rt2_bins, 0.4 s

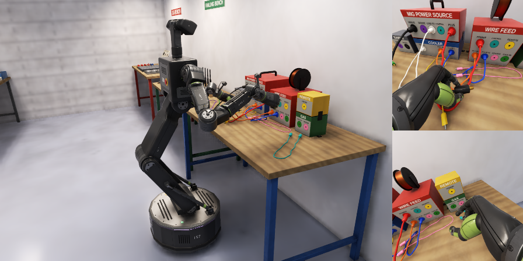R 459 -354 1022, 42 67 -61, 84 -54 -1, 18, tips 15 23 125, 15 70 126, 6 44 75, -10 40 67, -22 39 60. L 417 4 910, 30 -51 -81, -87 -49 -1, 6, tips 13 -33 124, 16 -63 125, 7 -45 63, -10 -42 57, -22 -41 51. Base. Camera -471 -1698 1457, 31 89 -34, 94 -34 -5

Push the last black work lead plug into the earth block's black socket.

0 128 128 128 128 128 128 205 128 128 128 128 128 128 128 128 128 128 128 128 128 128 128 161 177 189 129 129 142 255 128 128 128 128 128 128 128 128 128 128 128 128 128 127 127 128 128 128
